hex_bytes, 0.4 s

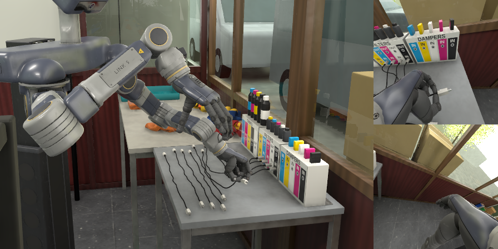R 40 297 983, 0 100 0, 95 0 -32, 96, tips 15 -12 123, 21 106 124, 4 106 125, -13 107 122, -28 104 102. L 197 626 1421, 16 90 -40, -85 -8 -52, 0, tips 17 -37 106, 20 -53 108, 7 -43 65, -10 -41 58, -21 -41 53. Base. Camera 692, 0 28 96, 100 0 0

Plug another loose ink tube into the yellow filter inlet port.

8008008008008008000008008008008008008008008008008008008008008008005274E64938A5918374FF780E7C17D180F8397CF8007F87F37FC7EB7E87FC7F37F4800800800
